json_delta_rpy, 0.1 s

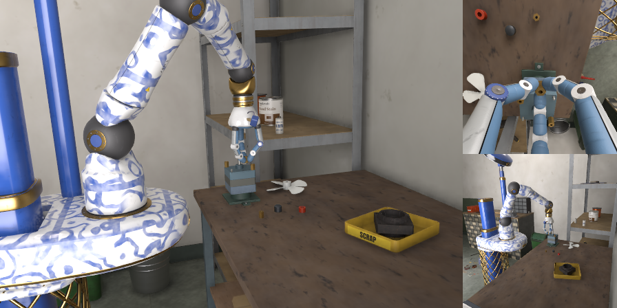R 423 160 155, 1 -2 -100, -89 46 -1, 8, tips 0 -11 146, 10 6 146, -11 7 146. Base. Camera 117 -959 420, 22 95 -21, 97 -24 -5

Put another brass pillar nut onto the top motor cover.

{"arm": {"position": {"x": -9.0, "y": 14.7, "z": 7.2}, "rotation": {"roll": -0.1, "pitch": 0.0, "yaw": 11.3}, "grip": 0.00}}
